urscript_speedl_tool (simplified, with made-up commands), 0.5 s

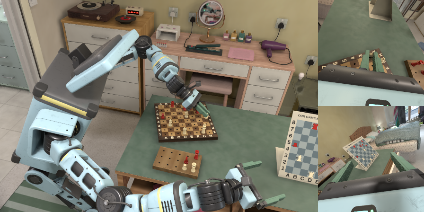R 357 680 527, 93 8 35, 34 15 -93, 110. L 249 816 1026, 74 56 -37, -44 -1 -90, 12. Base. Camera 1848, 1 60 80, 100 -2 0

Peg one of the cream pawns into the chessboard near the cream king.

right: speedl(in_tool([0.000, 0.000, 0.000, 0.00, 0.00, 0.00]), a=5)
right: rq_move(0)
left: speedl(in_tool([-0.056, -0.033, 0.046, 0.02, 0.00, -0.02]), a=5)
left: rq_move(254)
set_base([0.000, 0.000, 0.000])
